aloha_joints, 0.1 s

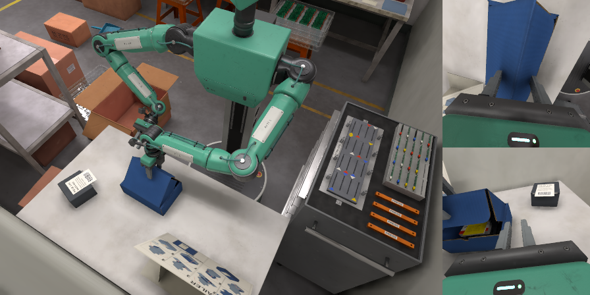R joints 21 73 -90 128 -56 -71 120, 401 -347 136, 95 -4 -30, -4 -100 -1, 20. L joints 71 -6 -95 84 61 -85 -2, 495 -184 166, 18 0 -98, -98 7 -18, 57. Torso joints 760. Base. Camera 955 277 1249, -53 -19 -82, -41 91 5
[1.243, -0.106, -1.660, 1.458, 1.066, -1.485, -0.035, 0.52, 0.362, 1.282, -1.565, 2.236, -0.978, -1.233, 2.090, 0.18, 0.760, 0.000, 0.000, 0.000]

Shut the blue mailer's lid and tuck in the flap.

[1.238, -0.102, -1.664, 1.463, 1.056, -1.480, -0.022, 0.51, 0.362, 1.282, -1.564, 2.234, -0.978, -1.233, 2.091, 0.18, 0.760, 0.000, 0.000, 0.000]
